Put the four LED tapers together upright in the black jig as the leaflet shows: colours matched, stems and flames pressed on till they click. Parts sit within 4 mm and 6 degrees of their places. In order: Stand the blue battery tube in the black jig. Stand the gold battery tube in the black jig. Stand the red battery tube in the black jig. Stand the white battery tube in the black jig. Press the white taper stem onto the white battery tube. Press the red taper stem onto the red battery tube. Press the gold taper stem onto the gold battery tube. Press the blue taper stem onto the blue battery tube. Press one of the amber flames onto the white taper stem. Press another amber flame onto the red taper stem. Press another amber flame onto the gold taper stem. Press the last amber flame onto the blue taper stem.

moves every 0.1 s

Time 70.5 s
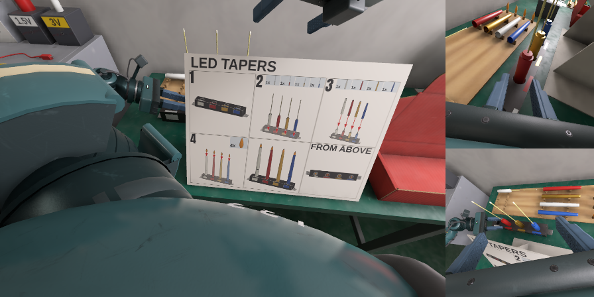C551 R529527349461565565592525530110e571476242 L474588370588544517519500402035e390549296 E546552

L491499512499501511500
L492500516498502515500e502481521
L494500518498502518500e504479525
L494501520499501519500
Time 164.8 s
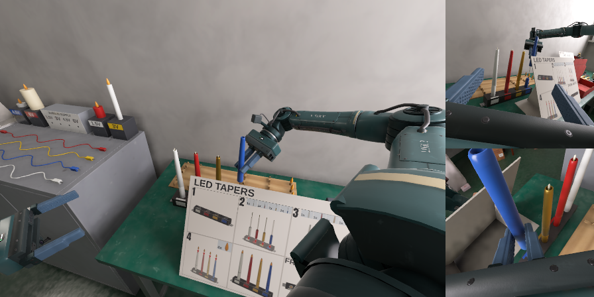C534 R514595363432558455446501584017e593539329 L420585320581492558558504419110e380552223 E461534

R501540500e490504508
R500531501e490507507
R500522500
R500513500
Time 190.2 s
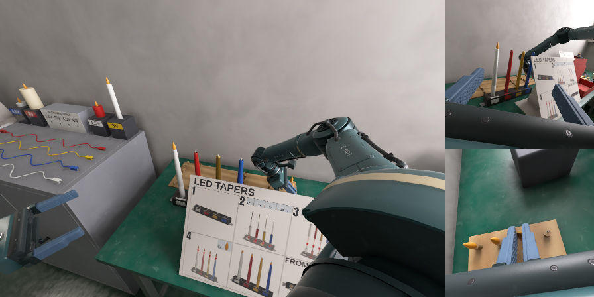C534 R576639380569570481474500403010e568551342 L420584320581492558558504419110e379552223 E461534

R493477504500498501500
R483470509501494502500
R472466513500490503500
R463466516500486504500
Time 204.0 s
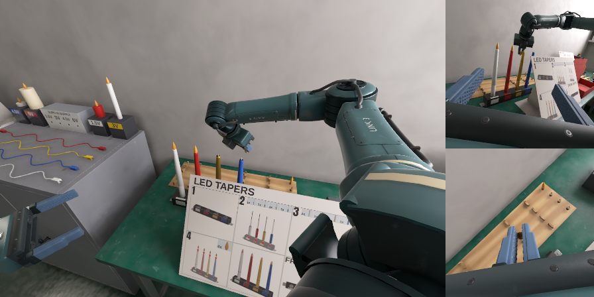C534 R523590390548578541567497426010e567531344 L420584320581492558558504419110e379551223 E461534

R460469477505483497500e484485503
R460473474506484497500e480484503
R460477472505487497500e475488504
R465483471504491498500e474487503
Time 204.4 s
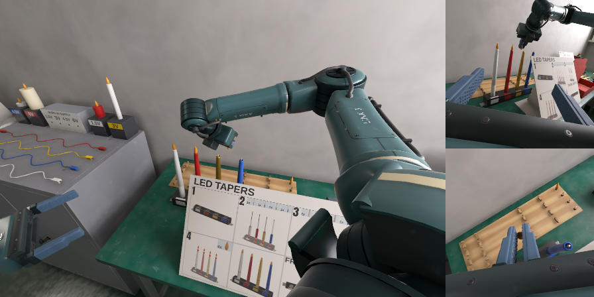C534 R508580381541573555580499441010e559525345 L420584320581492558558504419110e379552223 E461534

R472488471503495499500e475483501
R483492477e481483499
R491496485500499500500e488487498
R497499493e495494499
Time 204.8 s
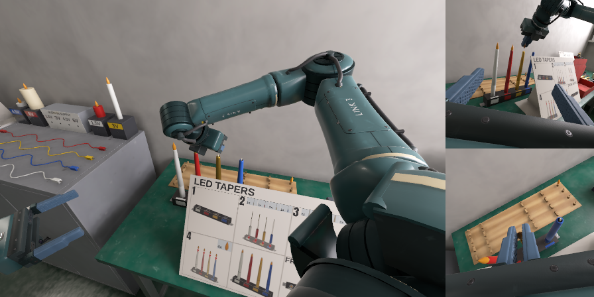C534 R500576371539570559583500445010e551519345 L420584320581492558558504419110e380552223 E461534

hold
hold
hold
R500502500
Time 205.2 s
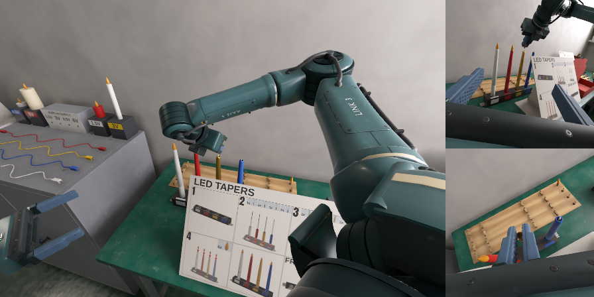C534 R499577371539571559583500445010e551519345 L420584320581492558558504419110e379552223 E461534

R500505500500500499500
R500507500
R500508501
R500507500
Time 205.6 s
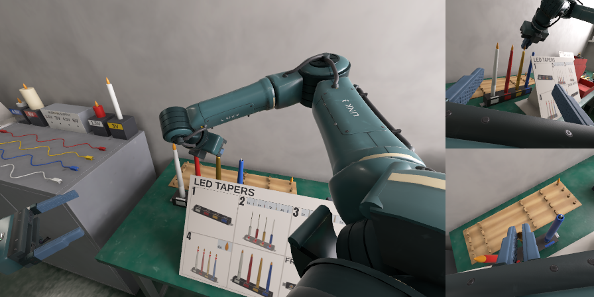C534 R499579371540570559583499445010e550520345 L420585320581492558558504419110e380552223 E461534

R500505500
hold
R500501500
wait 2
R500502500
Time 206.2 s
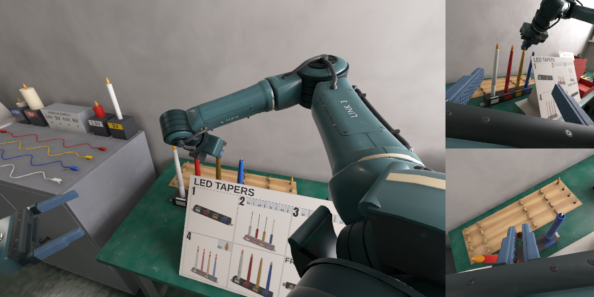C534 R499580371540570559583499445010e549520346 L420584320581492558558504419110e379552223 E461534

R501505500
R501507500499500501500
R500507501
R500509501498500501500
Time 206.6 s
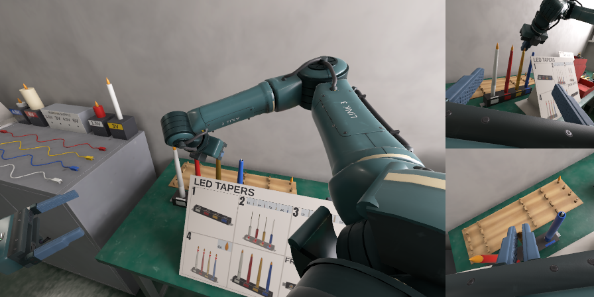C534 R499582371539571559583500445010e550521346 L420584320581492558558504419110e379552223 E461534

R501512501
R502514501
R502515501497500500500
hold
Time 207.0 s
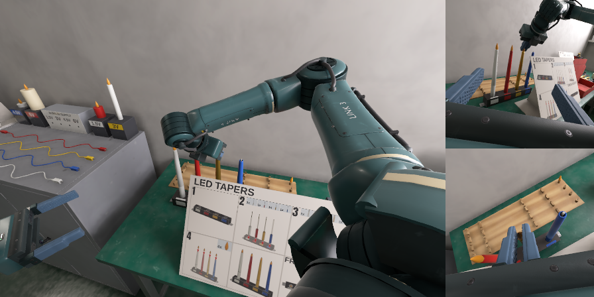C534 R499582372539570559583501445010e549522347 L420584320581492558558504419110e379552223 E461534

hold
R502512501
R502509500498500500500
R501504500499500499500
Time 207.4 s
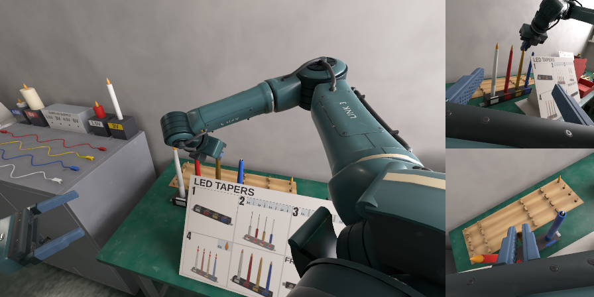C534 R499582371539570559583500444010e549521346 L420584320581492558558504419110e379552223 E461534

R501500500
R501498500
R501496500500500500500
R500496500
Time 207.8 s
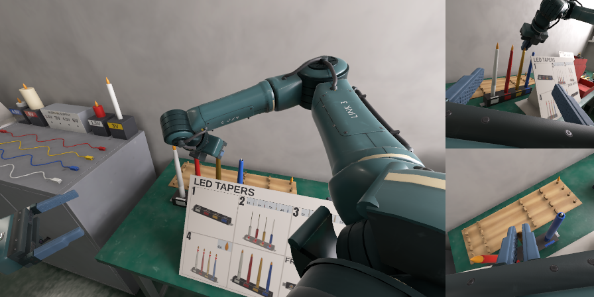C534 R499581371540571559583499445010e550521346 L420584320581492558558504419110e379552223 E461534

hold
hold
hold
R500501500
R500503500
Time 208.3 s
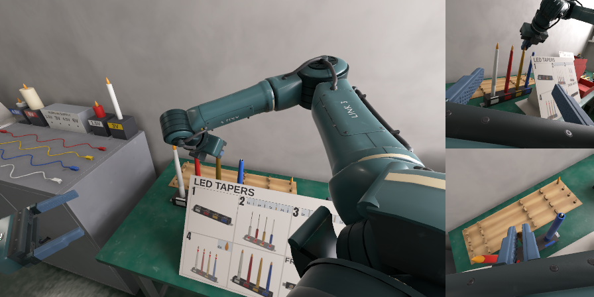C534 R499581371540570559583499445010e550521346 L420584320581492558558504419110e379552223 E461534

R500504500
R500504500500500500518
hold
hold
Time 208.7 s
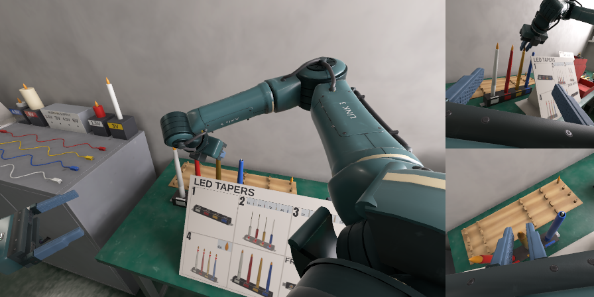C534 R499582371540570559583499445026e549522346 L420584320581492558558504419110e379552223 E461534

hold
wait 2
R498496496
R496492493
R495488492
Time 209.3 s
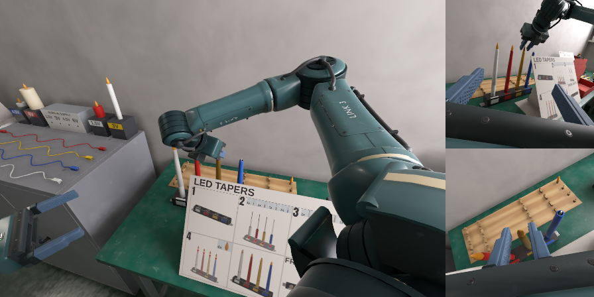C534 R499581370540570559583499445028e549521346 L420584320581492558558504419110e379552223 E461534

R496487495499499500500e497485496
R502487504498498501500e505482494
R510489514497499503500e519490495
R522496524496501504500e531501496
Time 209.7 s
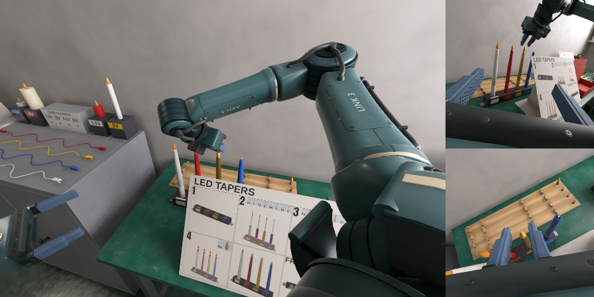C534 R499575371538573558584499446028e552515344 L421584320581492558558504419110e380552223 E461534

R531503531496503504500
R537510532496507504500
R540516530496511505500
R541523526497512504500
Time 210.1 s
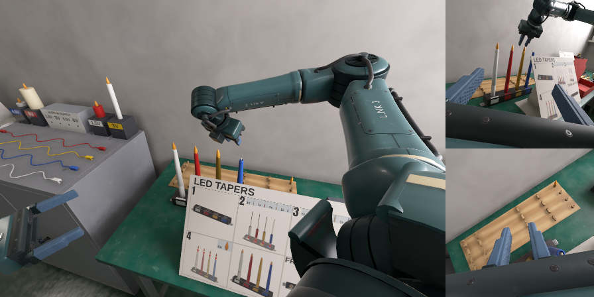C534 R514578383538578549578501438028e566520342 L420584320581492558558504419110e379551223 E461534

R542528522497513503500
R541531519499513502500
R541533516500514501500
R540536513500514500500
